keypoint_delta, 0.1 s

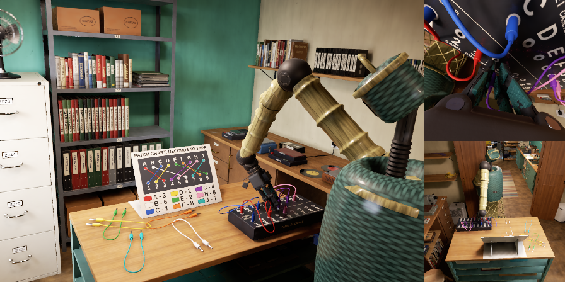R 304 644 1407, 55 77 -32, 50 1 87, 12. Camera 1575, 1 26 97, 100 -5 0

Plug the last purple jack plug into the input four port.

R499503501506499509494499488
